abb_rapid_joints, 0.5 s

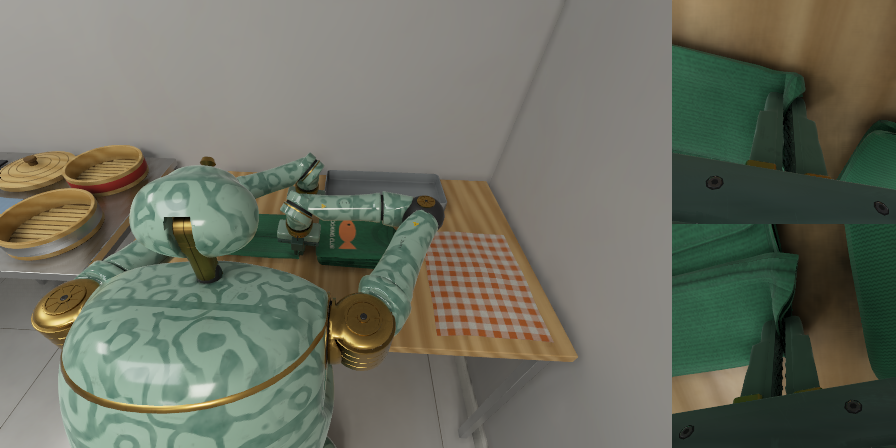R joints 115 32 -94 123 -130 97 -118, 492 -73 17, 23 10 -97, 1 -99 -10, 5. L joints 110 -15 -88 42 -138 117 18, 627 -72 16, 7 12 -99, 0 -99 -12, 4. Torso joints 137. Base. Camera -127 -208 700, 73 3 -68, 5 -100 1
T_ROB_R: MoveAbsJ [114.6,32.0,-93.9,122.8,-129.9,97.1,-117.6], vmax, fine, tool0;
T_ROB_R: g_MoveTo 5.0;
T_ROB_L: MoveAbsJ [110.0,-15.5,-88.0,42.0,-137.6,116.9,17.6], vmax, fine, tool0;
T_ROB_L: g_MoveTo 4.4;
Set_torso [136.7];
Set_base [0.0,0.0,0.0];

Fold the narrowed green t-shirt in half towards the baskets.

T_ROB_R: MoveAbsJ [114.4,31.5,-94.1,122.5,-130.2,97.0,-117.4], vmax, fine, tool0;
T_ROB_R: g_MoveTo 0.0;
T_ROB_L: MoveAbsJ [110.0,-15.2,-88.2,42.2,-137.5,117.1,17.4], vmax, fine, tool0;
T_ROB_L: g_MoveTo 5.5;
Set_base [0.0,-0.1,0.0];
